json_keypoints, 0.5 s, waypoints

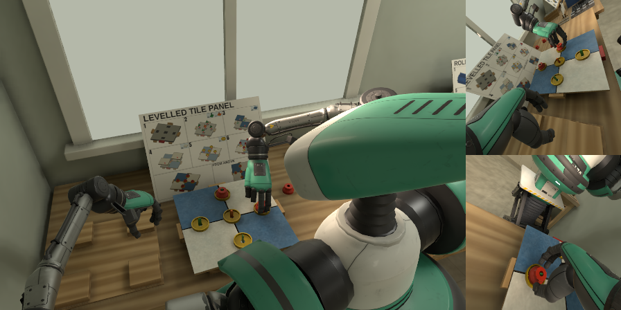R 413 -89 84, 0 1 -100, -85 53 0, 37, tips 15 21 125, 24 73 125, 6 72 125, -10 41 61, -22 40 55. L 476 250 130, 1 1 -100, -36 93 0, 42, tips 15 -18 125, 23 -75 126, 7 -75 125, -10 -40 66, -21 -40 59. Base. Camera -136 375 798, 67 -44 -60, -55 -84 0
{"right": {"points": [412.4, -89.5, 204.3, 436.8, -103.6, 84.2, 388.5, -73.4, 84.3], "thumb": [14.8, 20.6, 124.6], "index": [23.8, 72.8, 125.4], "middle": [5.6, 72.2, 125.4], "ring": [-9.8, 41.1, 61.1], "little": [-21.9, 40.0, 55.3]}, "left": {"points": [474.9, 249.3, 249.5, 465.0, 279.2, 129.6, 487.1, 221.0, 129.4], "thumb": [15.2, -18.0, 124.7], "index": [23.5, -75.2, 125.7], "middle": [6.6, -75.3, 125.3], "ring": [-10.2, -40.0, 65.7], "little": [-21.2, -39.5, 59.1]}, "base": [0.0, 0.0, 0.000]}

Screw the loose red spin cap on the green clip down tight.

{"right": {"points": [410.6, -88.9, 204.5, 435.4, -74.8, 84.6, 386.6, -102.7, 84.5], "thumb": [14.8, 21.6, 124.6], "index": [23.9, 72.8, 125.4], "middle": [6.6, 72.0, 125.4], "ring": [-9.8, 40.1, 66.1], "little": [-21.1, 39.6, 58.6]}, "left": {"points": [474.6, 249.6, 249.6, 464.7, 279.3, 129.7, 486.8, 221.1, 129.6], "thumb": [15.6, -18.1, 124.7], "index": [23.4, -75.2, 125.7], "middle": [6.1, -75.6, 125.1], "ring": [-10.2, -39.9, 65.6], "little": [-21.6, -39.7, 58.3]}}
